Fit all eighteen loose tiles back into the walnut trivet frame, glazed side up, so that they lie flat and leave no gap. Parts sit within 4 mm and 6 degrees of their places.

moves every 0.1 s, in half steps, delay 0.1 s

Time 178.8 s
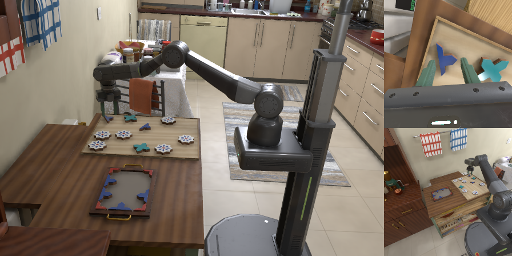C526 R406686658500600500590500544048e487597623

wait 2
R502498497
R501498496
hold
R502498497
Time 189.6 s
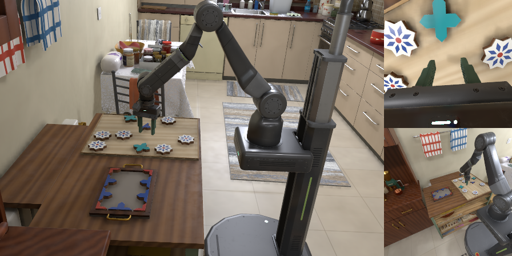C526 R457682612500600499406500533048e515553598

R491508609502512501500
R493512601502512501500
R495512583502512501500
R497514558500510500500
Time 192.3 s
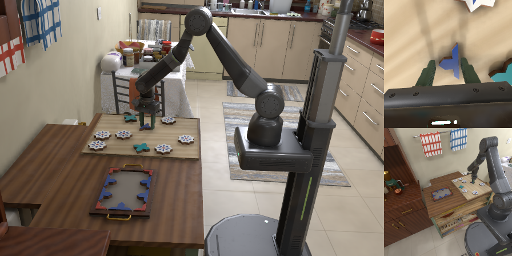C526 R455691638500600499411500545048e508560613

hold
hold
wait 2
R501478498502500501490
R501462491502502501500
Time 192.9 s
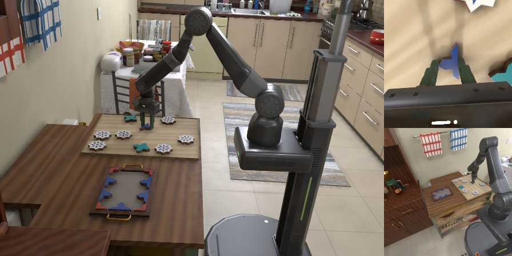C526 R455690638500600500411500545038e509559612

R499464454500514500500
R496478418500528500500
R496488397500532500500
R496492390500532500500
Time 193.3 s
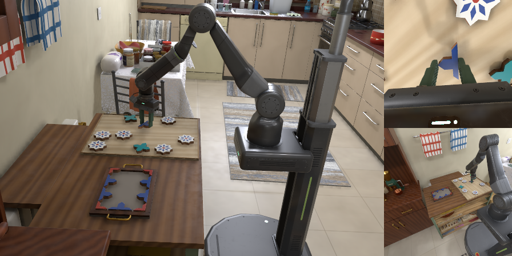C526 R454684626500600500417499556038e512555603

R496496390500534500500
R496496390498534499500
R496496390497532501500
R496496390499532502500
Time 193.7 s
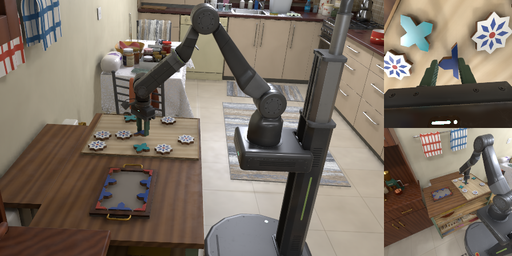C526 R453683602500600500434500575038e513555590

R496498390499534502500
R495498391498534499500
R495500391498534499500
R495500391499532502500
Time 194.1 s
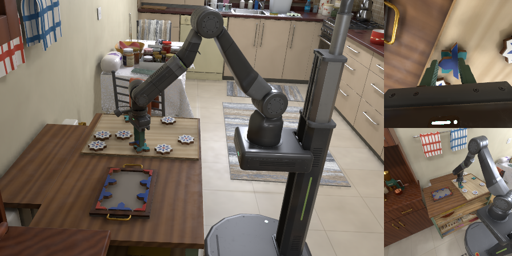C526 R452683578500600500455500589038e514556577

R495500391499532502500
R497500392498532499500
R497502395498534499500
R496504401497534501500
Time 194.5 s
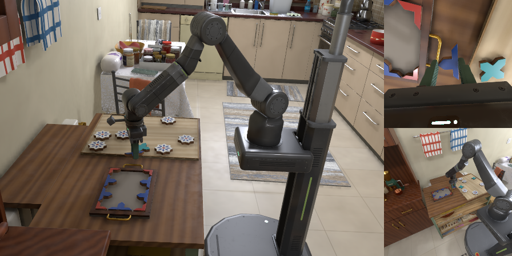C526 R450684554500600500478500597038e515560565

R497506424499532502500
R499506447499530502500
R500502474497520501500
hold
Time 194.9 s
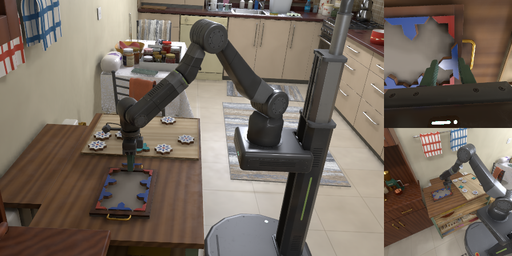C526 R450685539499600500501500600038e515564559

R501498503500500500500
R502498501
hold
hold
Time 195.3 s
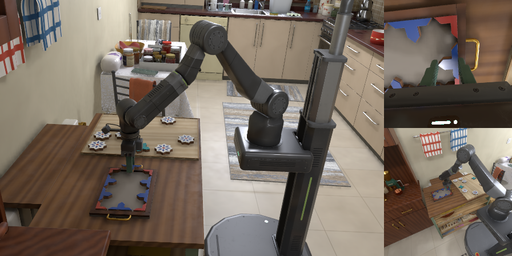C526 R450685539500600500502500600038e515564558

hold
R502498504
R501498506
hold
hold
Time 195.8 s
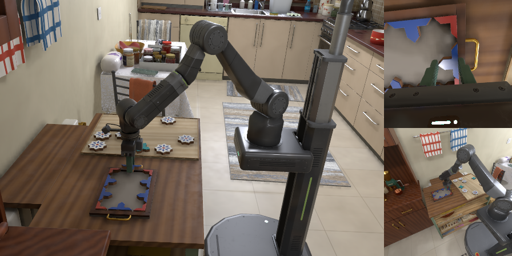C526 R450685539500600500502500600038e515564559

hold
R502506501
R501514503
R501518503
R502516501
